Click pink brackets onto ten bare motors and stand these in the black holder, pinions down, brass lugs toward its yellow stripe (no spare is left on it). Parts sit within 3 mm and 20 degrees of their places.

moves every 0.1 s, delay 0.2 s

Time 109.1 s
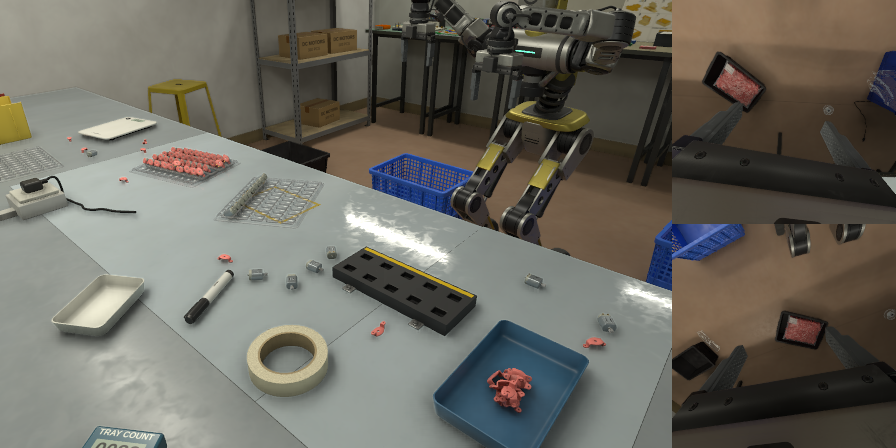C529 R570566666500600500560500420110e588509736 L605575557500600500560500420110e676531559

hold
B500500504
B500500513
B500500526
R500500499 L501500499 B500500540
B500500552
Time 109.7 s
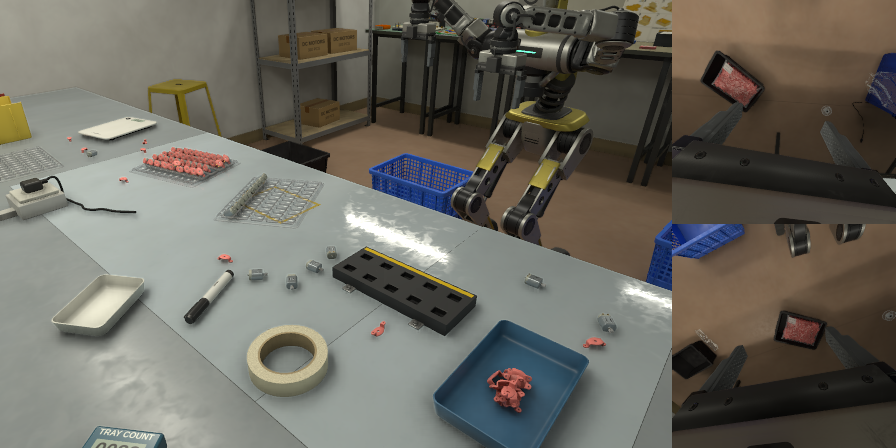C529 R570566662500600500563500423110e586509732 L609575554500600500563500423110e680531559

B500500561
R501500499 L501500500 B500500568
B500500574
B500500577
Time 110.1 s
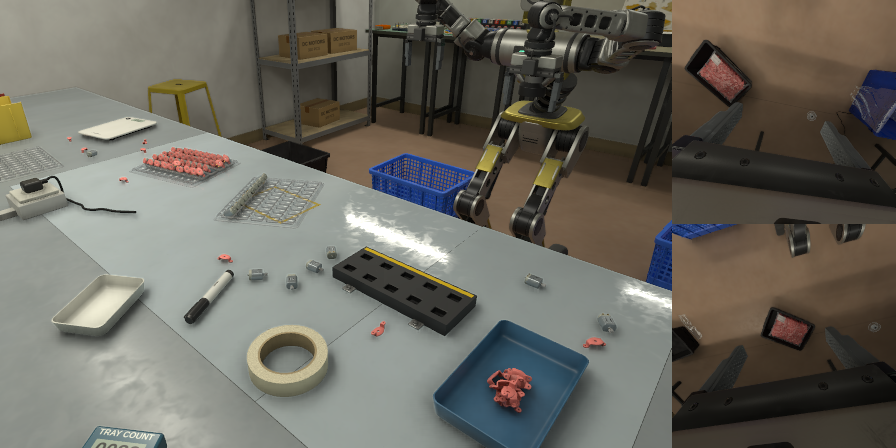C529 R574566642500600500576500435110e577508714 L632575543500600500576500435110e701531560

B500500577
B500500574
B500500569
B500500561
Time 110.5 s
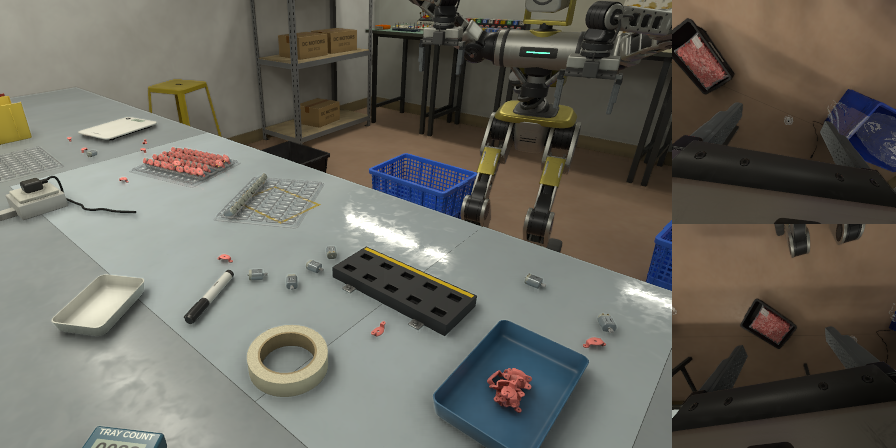C529 R585566618500600500589500454110e571508689 L663575535500600500589500454110e726531567

B500500552
B500500542
R499500500 L499500500 B500500529
B500500515
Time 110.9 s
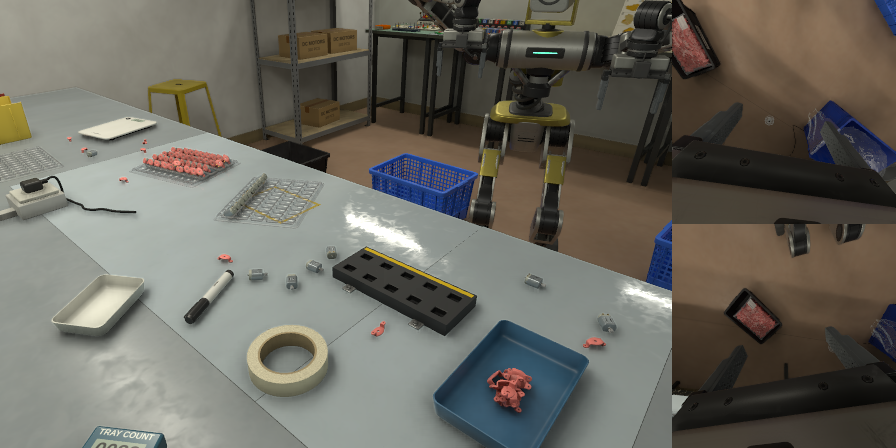C529 R595566603500600500595500468110e570508670 L686575533500600500595500469110e743531576

R498500501 L498500500 B502500504
R499500501 B508500500
B516500500
B525500500
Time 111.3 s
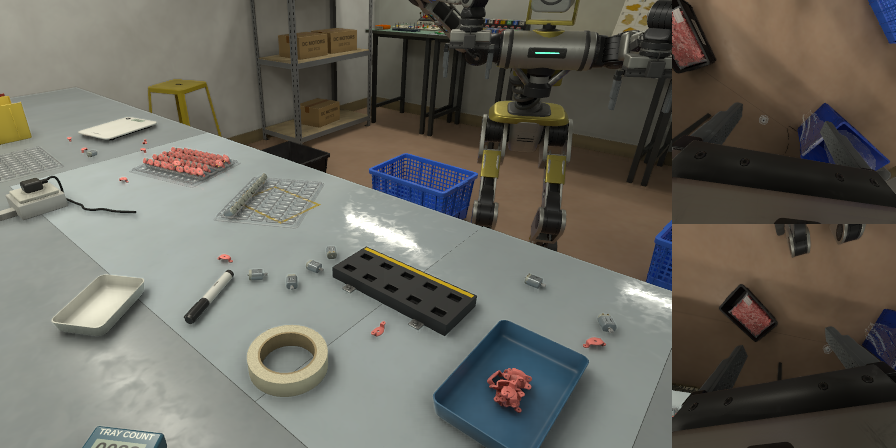C529 R596566600500600500596500471110e570509667 L689575532500600500596500471110e745531576

B534500500
B542500500
B549500500
B555500500
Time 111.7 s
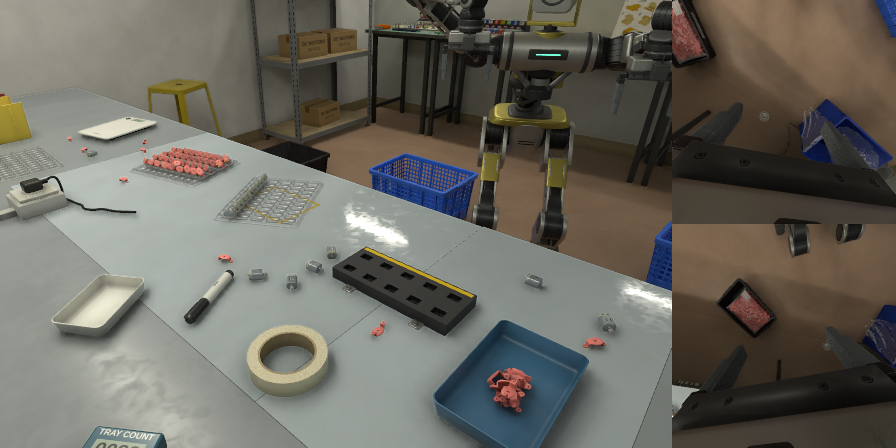C529 R593566587500600500596500471110e566509654 L685575519500600500596500471110e741531563

B560500500
B564500500
B567500500
B570500500
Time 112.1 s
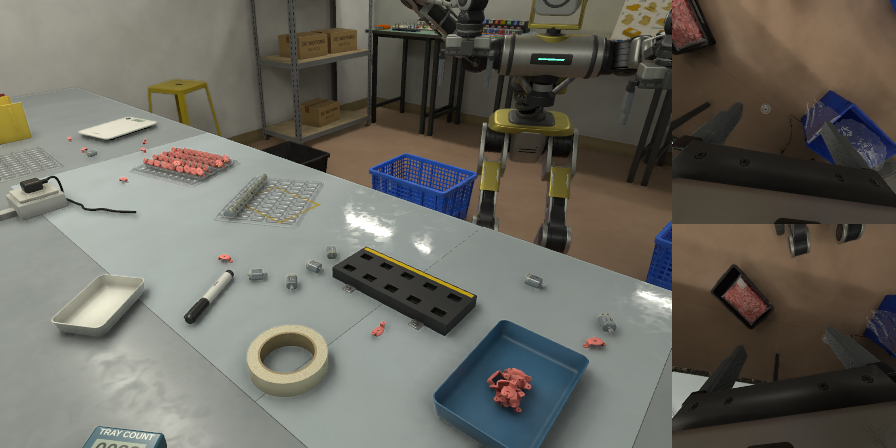C529 R585566563500600500596500471110e558509630 L677575495500600500596500471110e734531539

B571500500
B571500500
B570500500
B568500500
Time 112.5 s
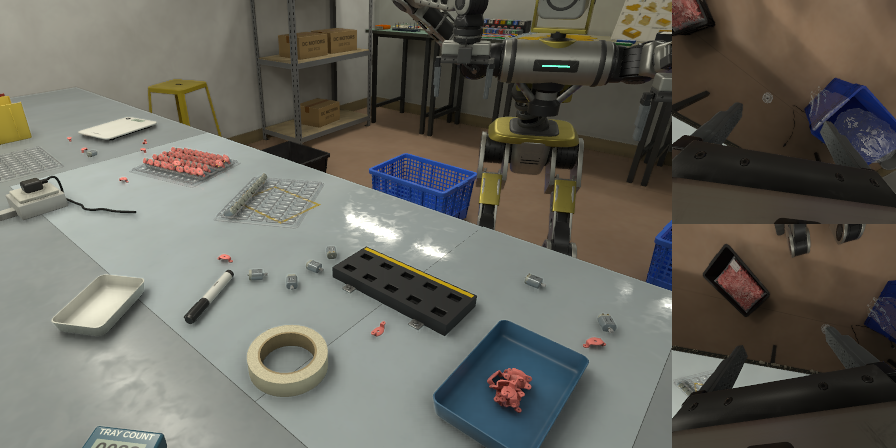C529 R576566533500600500596500471110e550509600 L669575466500600500596500471110e725531510

B565500500
B561500500
B556500500
B550500500
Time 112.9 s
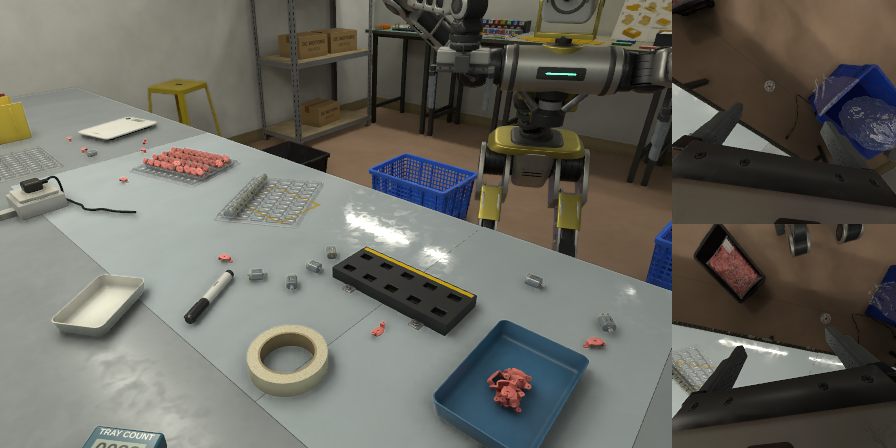C529 R568566506500600500596500471110e542509573 L660575439500600500596500471110e717531483

B543500500
B535500500
B527500500
B518500500
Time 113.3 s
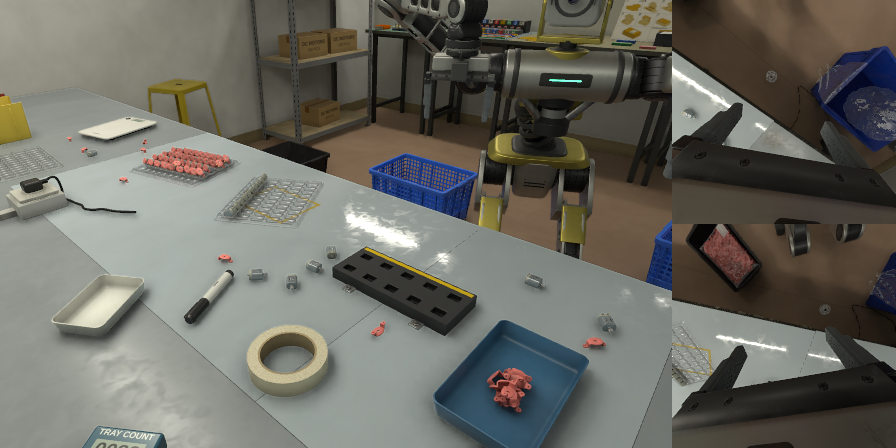C529 R563566488500600500596500471110e536509555 L655575421500600500596500471110e711531465

B509500500
B506500497
B511500489
B523499477
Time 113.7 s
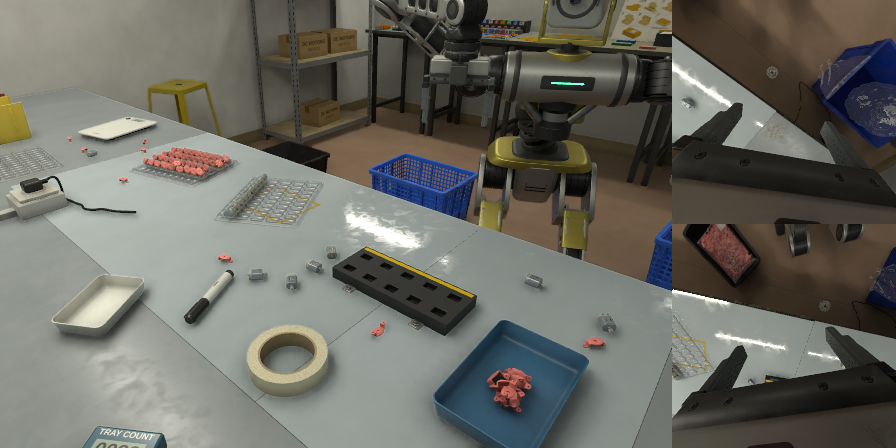C529 R561566483500600500596500471110e534509550 L653575416500600500596500471110e709531459

R499501499 L498501499 B537499465
B548498455
R499501500 B556498448
B562497442
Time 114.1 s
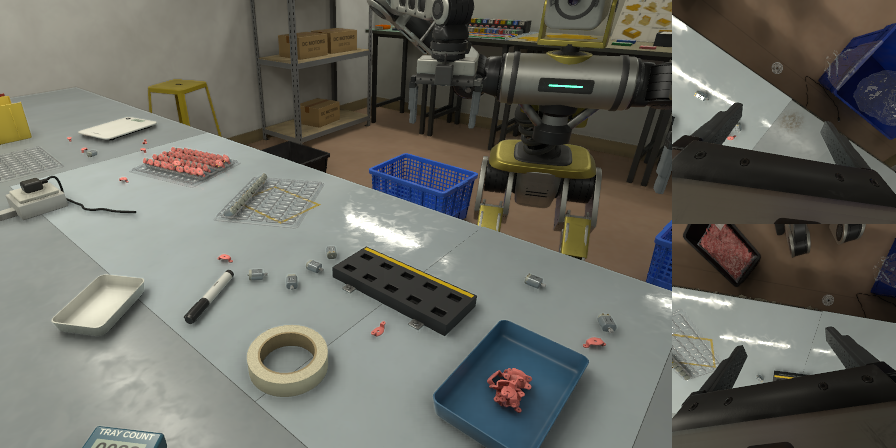C529 R550566479500600500592500462110e530509548 L635575403500600500592500462110e695531441

B565496438
B565496438
L499500500 B562497440
B558497444
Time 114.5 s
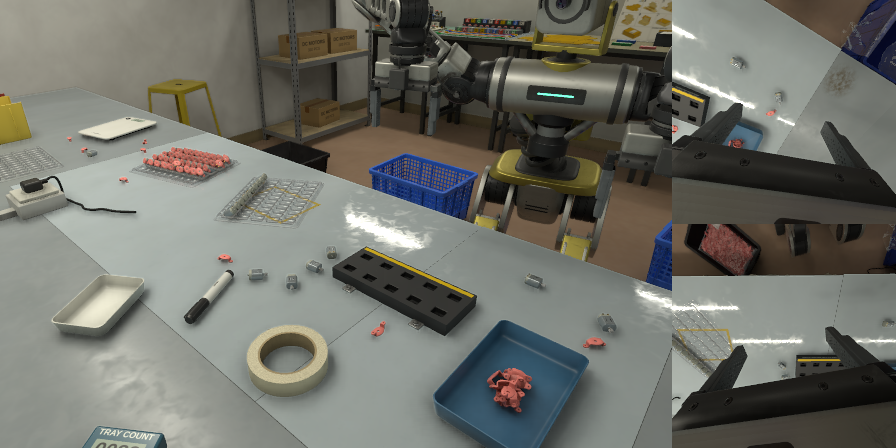C529 R527566472500600500584500446110e520509544 L597575382500600500584500446110e663531409

B551497451
B542498460
B530499471
R501499500 L502499500 B518500482
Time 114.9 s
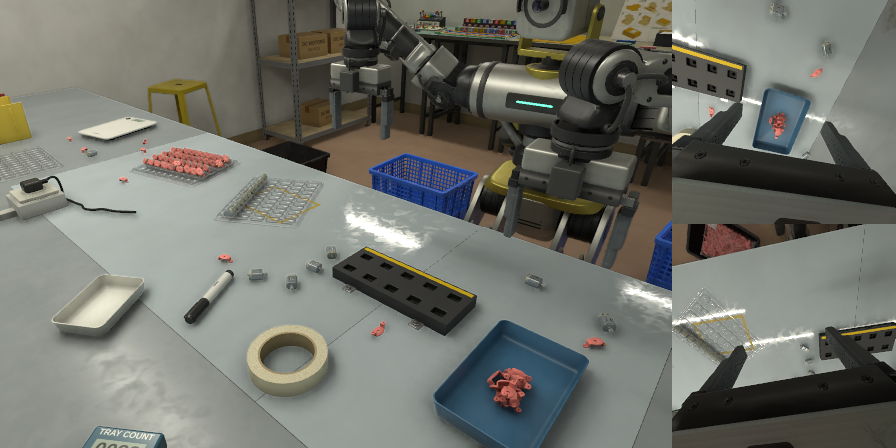C529 R507566470500600500575500434110e511509543 L563575371500600500575500434110e632531388

R501499500 L503499500
L502499500
hold
hold
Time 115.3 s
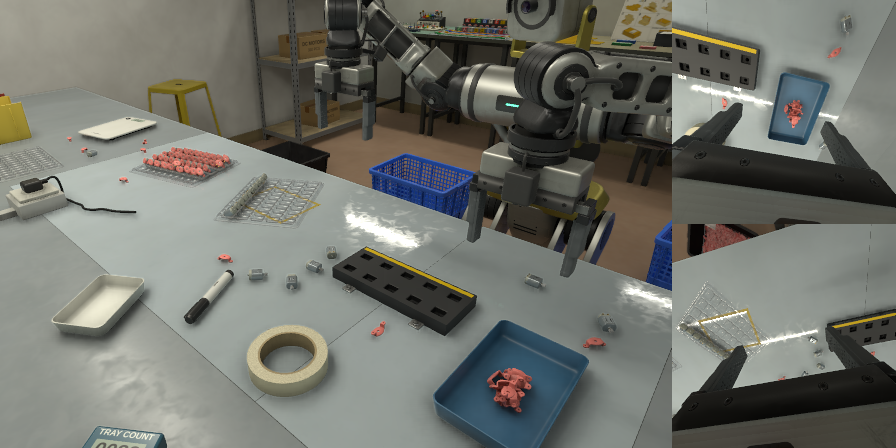C529 R504566470500600500573500432110e509509542 L557575369500600500573500432110e626531384

hold
hold
R498502503500508500460
R494504506499518500460
R489507512499533500460
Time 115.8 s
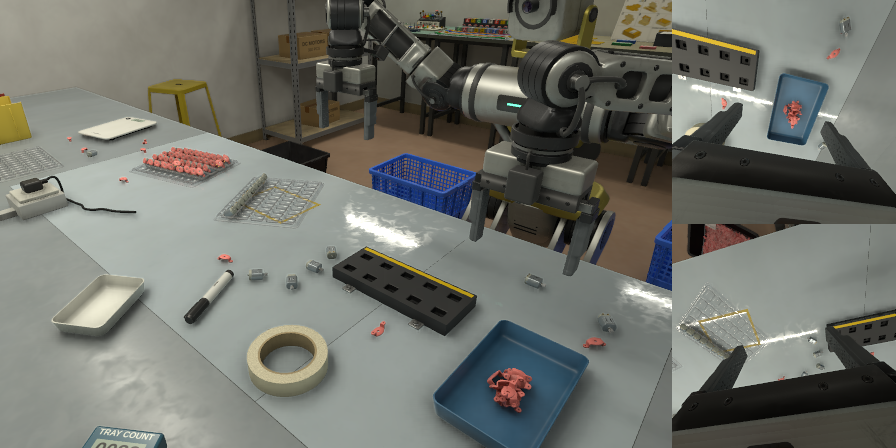C529 R504566470500600500572500431110e510509543 L557575369500600500573500432110e626531384

R485509517499546500486
R483511519498553499500
R482512520498556499500
R482512520498557499500
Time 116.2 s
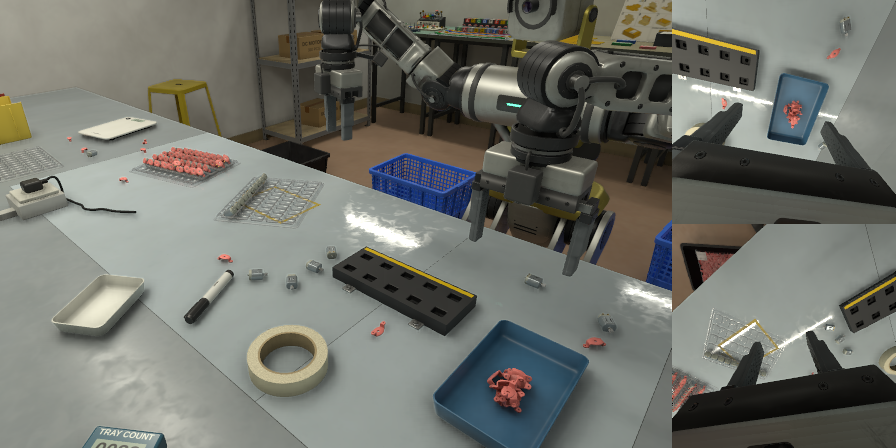C529 R499569476500600498526499404060e511509549 L557575369500600500573500432110e626531384

R482512520498558499500
R482512521498558498500
R482512521498557498500
R482512520498557497500
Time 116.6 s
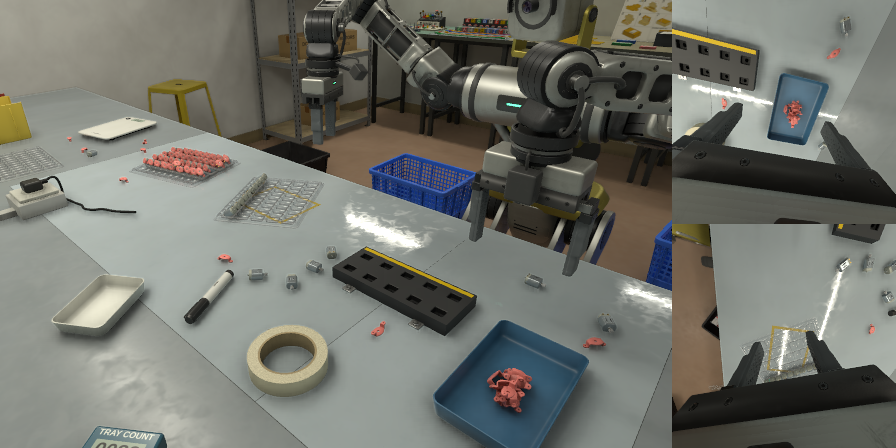C529 R491575485499600495445496417060e514510556 L557575369500600500573500432110e626531384

R482512520498558497500e511492505
R482512520498558497500
R482511520498557497500
R481511520498557496500e504500505
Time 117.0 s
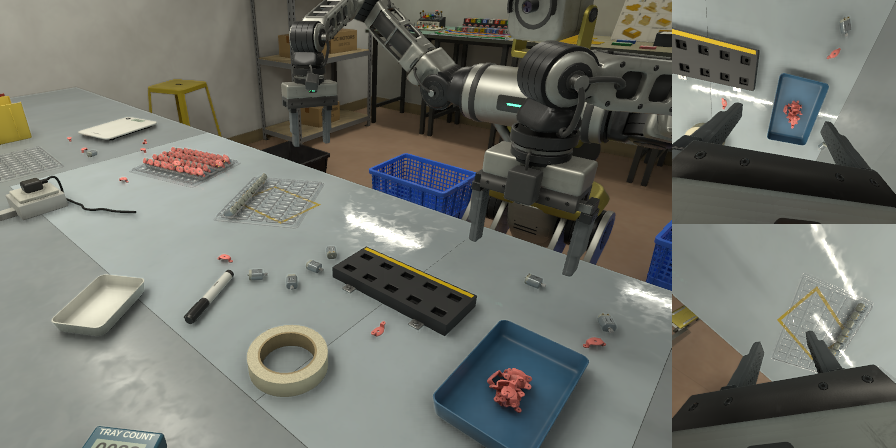C529 R483580494499600493401498487060e518507559 L557575369500600500573500432110e626531384

R481512521498557495500e502501504
R482512521497557495500e503498501
R482512520498557495500e501500503
R482512520498557495500e500501501
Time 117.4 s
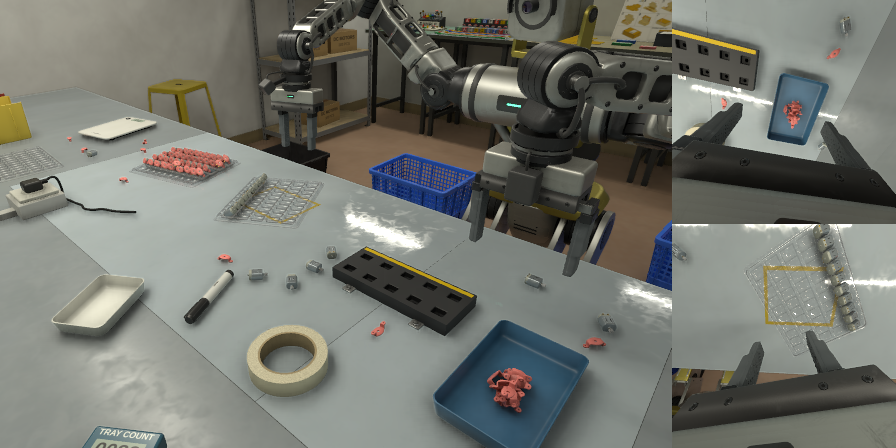C529 R475585502499600490424505565060e520507560 L557575369500600500573500432110e626531384

R482513520497557494500
R482511520497557494500e499500499
R482512520498557494500e497501498
R482513520497557493500e496499493
